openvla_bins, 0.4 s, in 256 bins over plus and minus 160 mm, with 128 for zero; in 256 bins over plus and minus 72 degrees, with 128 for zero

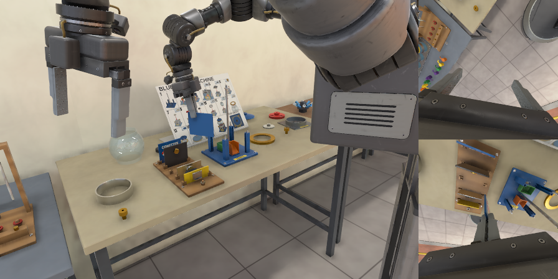R -53 -90 981, 25 93 27, 45 -36 82, 3. L -183 -34 422, -15 91 38, 88 30 -37, 110. Base. Camera 497, -7 -92 -37

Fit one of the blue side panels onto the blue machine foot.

140 119 134 125 79 108 0 128 128 128 128 128 128 255 128 128 128
